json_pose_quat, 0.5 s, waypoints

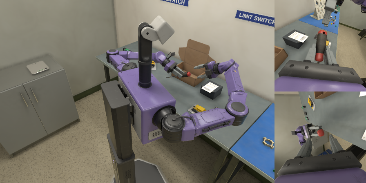R 493 124 268, -34 78 -53, 23 -48 -85, 58. L 440 224 203, 46 -80 -38, -86 -51 3, 31. Base. Camera -270 -679 942, 30 72 -62, 92 -39 -2
{"right": {"position": [0.493, 0.124, 0.268], "rotation": [0.476, -0.854, -0.188, 0.093], "gripper": 0.058}, "left": {"position": [0.440, 0.224, 0.203], "rotation": [0.287, 0.725, -0.403, 0.479], "gripper": 0.031}, "base": [0.000, 0.000, 0.000]}

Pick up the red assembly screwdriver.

{"right": {"position": [0.493, 0.129, 0.265], "rotation": [0.486, -0.847, -0.188, 0.104]}, "left": {"position": [0.456, 0.206, 0.221], "rotation": [0.313, 0.690, -0.440, 0.482], "gripper": 0.000}}
